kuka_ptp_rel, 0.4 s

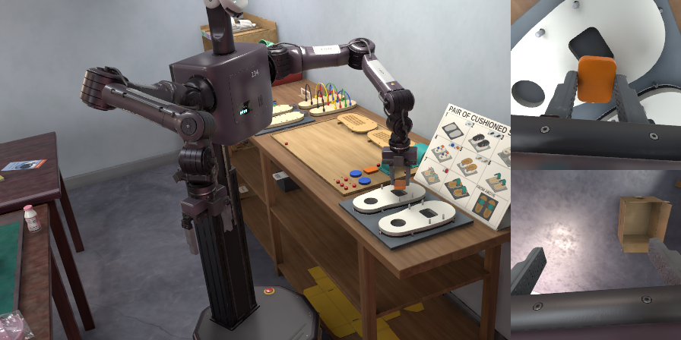R joints -5 117 -5 107 -72 22 110, 389 -476 266, 0 0 -100, 0 100 0, 110. L joints 88 50 -109 88 -69 -1 60, 500 294 86, 0 0 -100, 93 37 0, 38. Torso joints 789. Base. Camera 1259 -1213 953, -62 66 -42, 76 64 -13

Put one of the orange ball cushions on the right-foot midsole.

R: PTP_REL {A1 0.12, A2 -0.22, A3 -0.26, A4 0.15, A5 0.13, A6 -0.29, A7 0.04}
L: PTP_REL {A1 -1.95, A2 -23.56, A3 -1.11, A4 -32.23, A5 -0.72, A6 9.51, A7 21.52}
L: GRIP(36.3)
SET_torso({t1 2.1})
